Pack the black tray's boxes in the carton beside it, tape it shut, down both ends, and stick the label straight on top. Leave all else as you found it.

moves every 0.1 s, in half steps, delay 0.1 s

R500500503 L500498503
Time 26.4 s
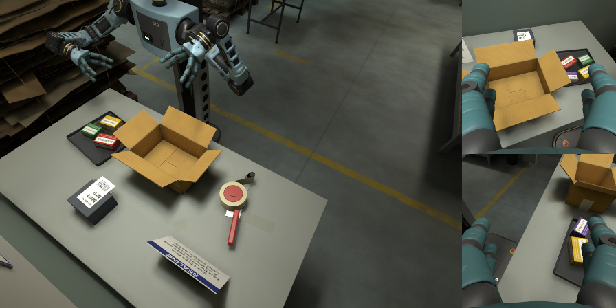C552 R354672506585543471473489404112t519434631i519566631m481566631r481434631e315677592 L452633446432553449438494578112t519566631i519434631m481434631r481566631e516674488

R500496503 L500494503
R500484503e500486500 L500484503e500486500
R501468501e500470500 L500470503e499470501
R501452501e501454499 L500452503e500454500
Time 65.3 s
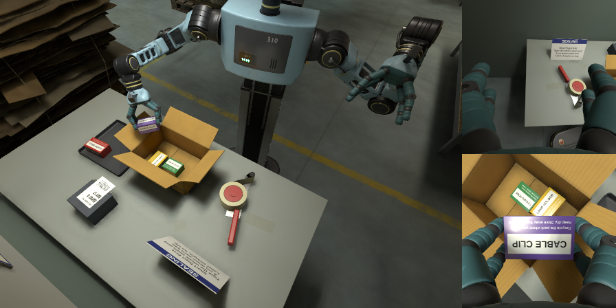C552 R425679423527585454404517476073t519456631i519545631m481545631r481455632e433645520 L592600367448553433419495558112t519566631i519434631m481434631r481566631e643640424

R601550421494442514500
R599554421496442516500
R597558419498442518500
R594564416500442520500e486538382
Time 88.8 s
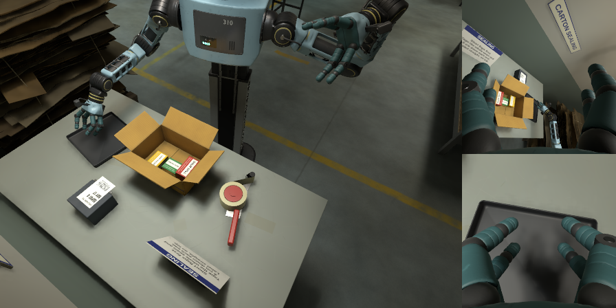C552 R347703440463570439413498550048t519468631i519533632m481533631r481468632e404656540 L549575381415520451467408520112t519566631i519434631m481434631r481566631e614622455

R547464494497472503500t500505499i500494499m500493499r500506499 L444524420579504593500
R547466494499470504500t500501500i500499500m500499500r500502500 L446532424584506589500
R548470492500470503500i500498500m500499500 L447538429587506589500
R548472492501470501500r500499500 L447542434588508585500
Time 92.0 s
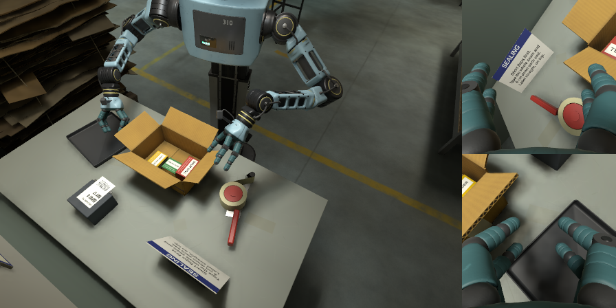C552 R380695433502574433400500496044t519470631i519530631m481530631r481470631e392642545 L491661372446563445469546583112t519566631i519434631m481434631r481566631e588644433

L477606609586418505500
L475610600581420497500e407566507
L473614585571426492500
L474602562552444491500
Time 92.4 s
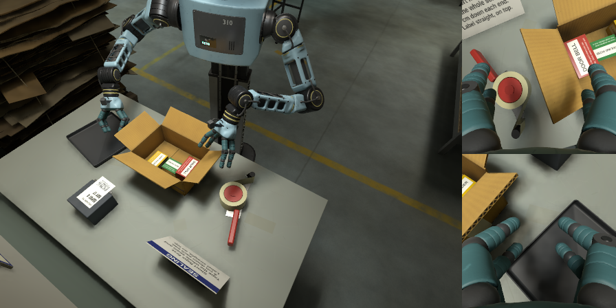C552 R380695433502574433400500496044t519470631i519530631m481530631r481470631e392642545 L487680388466585460432507573112t519566631i519434631m481434631r481566631e574655435

L478584541531466492500
L487556521
hold
hold
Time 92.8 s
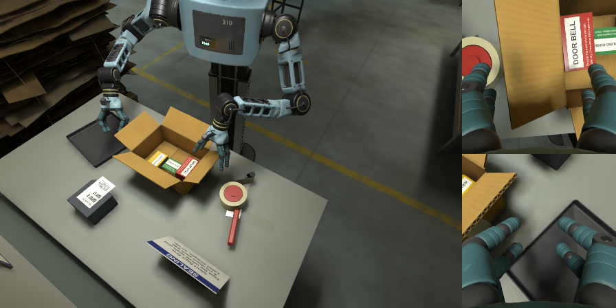C552 R380695433502574433400500496044t519470631i519530631m481530631r481470631e392642545 L484691394475591468422500562112t519566631i519434631m481434631r481566631e567660437

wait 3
L501498501
hold
L503496503
hold
hold
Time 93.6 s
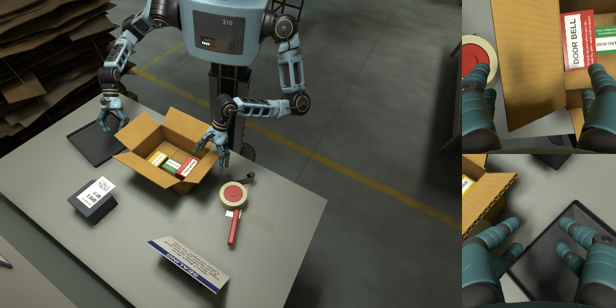C552 R380695433502574433400500496044t519470631i519530631m481530631r481470631e392642545 L484691394475591468422500563112t519566631i519434631m481434631r481566631e567660437

hold
R514492495 L489496508
R528484486503500500500 L474490517501500501500
R540466478 L463472525
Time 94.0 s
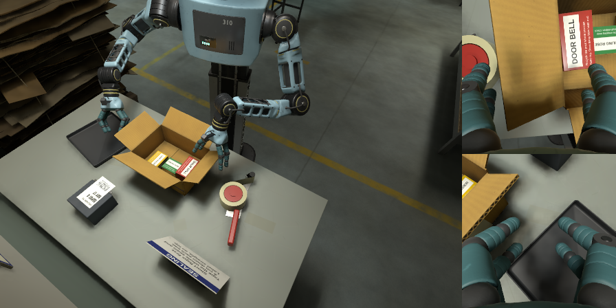C552 R381694432502574433400500496044t519470631i519530631m481530631r481470631e392643544 L482691395475591468422500563112t519566631i519434631m481434631r481566631e566660437

R546450472503500500500 L459456529
R551444470503500500500e481502469 L452448533
R557446464506500500500 L446452536
R563454461506500500500 L442460540e439496487
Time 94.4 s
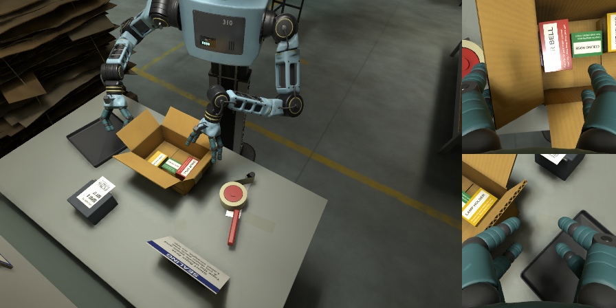C552 R388688428502576435400500496044t519471631i519530631m481530631r481470631e391644541 L476684399474591469422500563112t519566631i519433631m481432630r481566631e560660436

R566464458506500500500 L439468540m500502501e439496489
R571474456506500500500t500499499 L443480539m500503501e446496494
R576484454506500500500 L452488533i500502501
R577496453506500500500 L459494529499500501500i500501500m500503501
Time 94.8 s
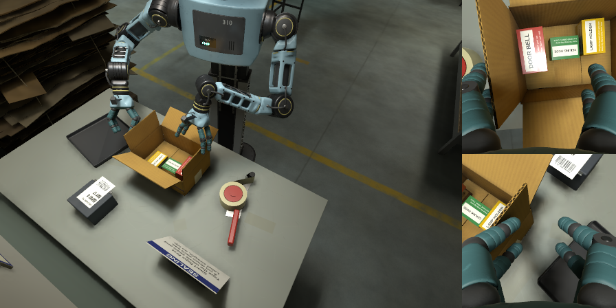C552 R400682420502578438400500497043t519471631i519530631m481530631r481470631e386646529 L465679406475592469422500562112t519566631i519433631m481433631r481566631e548659434

R580506453506498500500t500498500 L464496526
R580514453507498499500 L467500526m500502501
R577520453507498499500t500497501 L469506525
R576528454506500500500 L466514525
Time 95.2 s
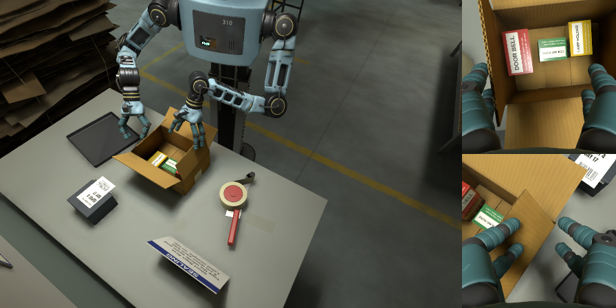C552 R412684412502581441400500496045t519470631i519530631m481530631r481474631e389654516 L459680410474591468422500563112t519566631i519434631m481433631r481566631e543660435

R570540457506500500500t500500501 L464518526
R560546464t500501500r500494501 L466522525
R547546474504500499500r500493501 L470522524m500505502
R530534485503500500500r500493501 L480516517
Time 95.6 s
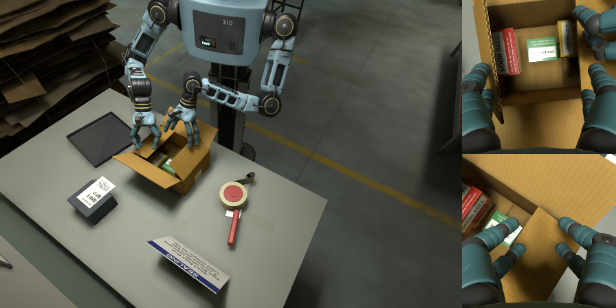C552 R422691405502583444400500496045t519470631i519530631m481530631r481473631e396660507 L453683413475591468422500563112t519566631i519434631m481430630r481566631e538660437

Rr500493501 Lm500507503
Rr500497500 Lm500508503
Rr500501500 Lm500510504
Rm500498500r500503500 L500500500
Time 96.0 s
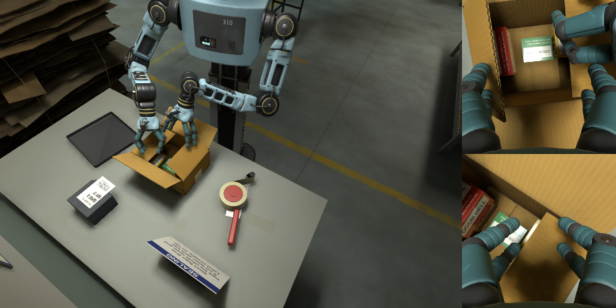C552 R424693405501583445400499496044t519470631i519530631m481532631r481467631e398662506 L452684415474591468422500563112t519566631i519434631m481430629r481566631e537660438

Rm500497500 Lm500511504
L497506503m500512504
L489516508m500512504
Rm500496500 L483530511500498500500m500512504
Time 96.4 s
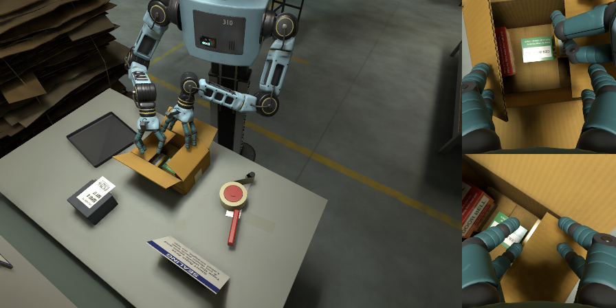C552 R424693405501583445400499496044t519470631i519530631m481532631r481470631e398662506 L451685415474591468422500563112t519566631i519434631m481432630r481566631e537661438

L480540514m500512504
L480544514501498501500e493504510
Rm500495500 L484546513m500512504
R497490500500500497500 L490538510
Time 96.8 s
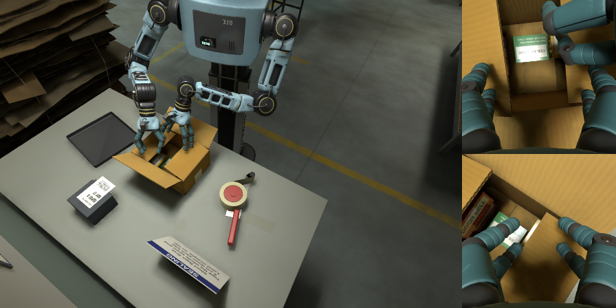C552 R424693405501583445400499496044t519470631i519530631m481531631r481470631e398662506 L448692417475591468421500562112t519566631i519434631m481435631r481566631e535661440

R490472496502500493500
R478442483507502485500 L500510503
R461412466514502472500m500501500 Lm500506502
R446396444524504465500e479466401 Lm500504501
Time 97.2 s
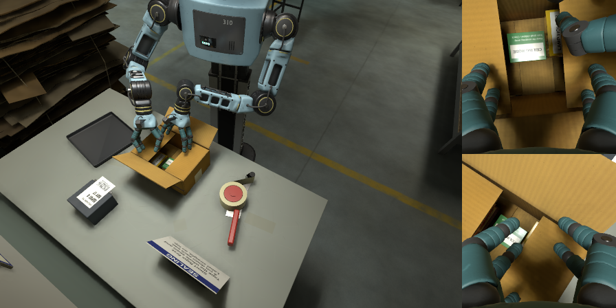C552 R421686402507585448400506497045t519470631i519530631m481527631r481470631e396660501 L447694417475591468421500562112t519566631i519434631m481439633r481566631e535662441

R432394421532506464500e485450367 Lm500503501
R426410404534512472500m500502500e496436347 Lm500502501
R424438393536518488500e510424345 Lm500501501
R429480390535524505500e524418353
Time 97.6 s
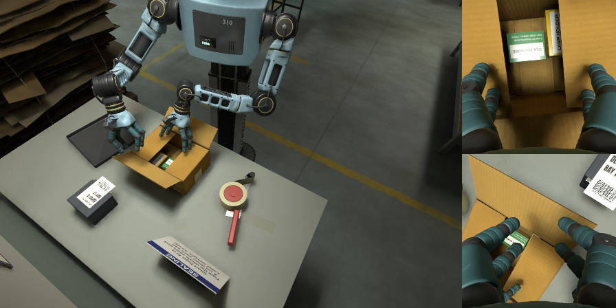C552 R409672388520591464403523506044t519470631i519530631m481530631r481470631e395651479 L447694417475591468421499562112t519566631i519434631m481438633r481566631e535662441

R431524392535530522500 Lm500499500
R439560406531532531500 Lr500501500
R451584427524530536500 Lm500498499
R468590456517522531500
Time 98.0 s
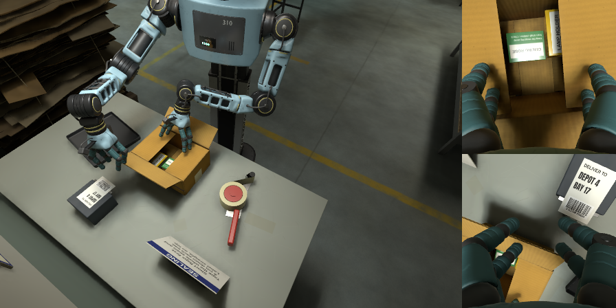C552 R399679372505598480404510525045t519470631i519530631m481530631r481470631e402638458 L447695417475591469421499562112t519566631i519434631m481438633r481566631e535662441

R485582484 Lm500497498
R496560501503506511500 Lr500501499
R501536507 Lm500497498
Lm500497499
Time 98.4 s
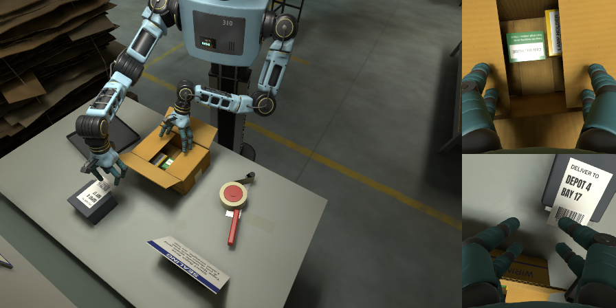C552 R396690370495599484405500530045t519470631i519530631m481530631r481470631e407637455 L447695417474591469421499562112t519566631i519434631m481436631r481566631e535662441

L503502500m500497499
hold
hold
R510496516499500501500 Lm500498500r500501500
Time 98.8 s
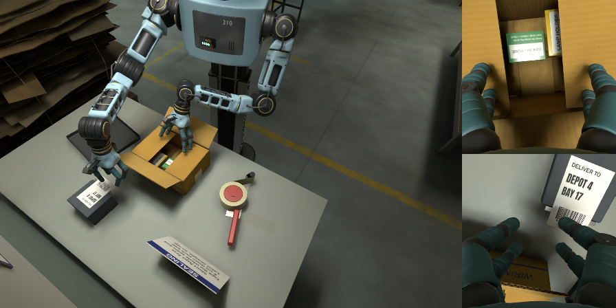C552 R397690370495599484405500531045t519470631i519530631m481530631r481470631e407638455 L447695417475591469421499562112t519566631i519434631m481434631r481566631e535662441

R519490529
R528472543496500501500
R530456551
R535450558496500501500
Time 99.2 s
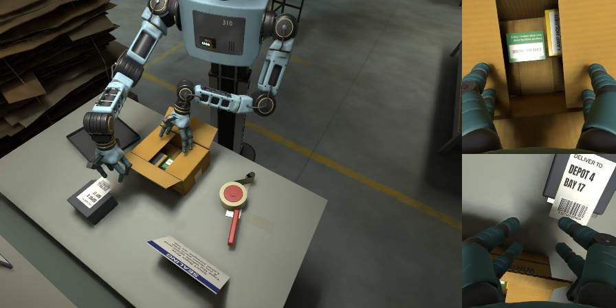C552 R400687375494598482405500531045t519470631i519530631m481530631r481470631e403643461 L447695417475591469421499562112t519566631i519434631m481433631r481566631e535662441

R540452564e473524546
R544462568497500503500
R547472574497500503500r500499500 Lm500501500
R547484577
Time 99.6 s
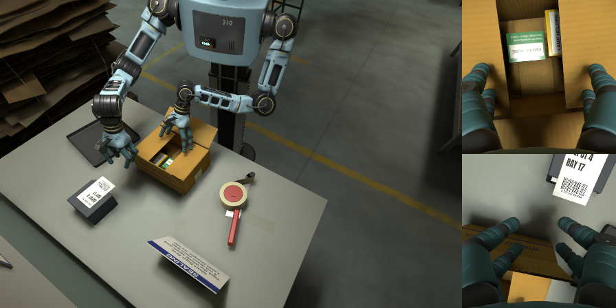C552 R406679385493598479405500531045t519470631i519530631m481530631r481471631e399648469 L447695417475591469421499562112t519566631i519434631m481433631r481567631e535662441

R547494577496498501500
R547508574496498501500
R546518573496498501500
R540528564496500501500 Lm500501500r500499500
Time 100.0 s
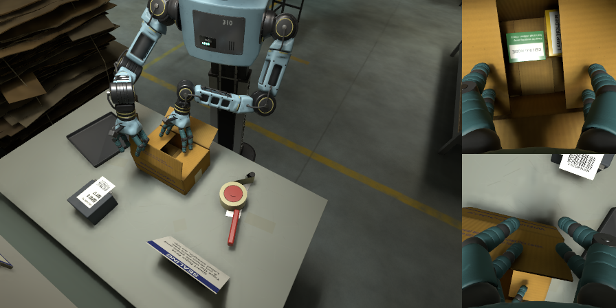C552 R414680397492597476405500531045t519470631i519530631m481530631r481470631e397653479 L447695417475592469421499562112t519566631i519434631m481433631r481567631e535662441

R533532554r500499500
R524526536r500498500 Lm500502500r500499501
R514514520500498500500r500497500 Lm500502501r500498501
R508506509r500496500
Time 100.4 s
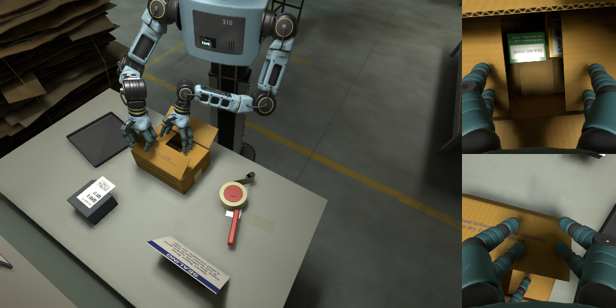C552 R418684404491596474405500531045t519470631i519530631m481530631r481472631e397656485 L447695418475592469421499562112t519566631i519434631m481433630r481568630e535662441

Lr500497501
Rr500495501 Lm500503501
Rr500495501 Lr500497502
R506508506r500494501 Lm500503502
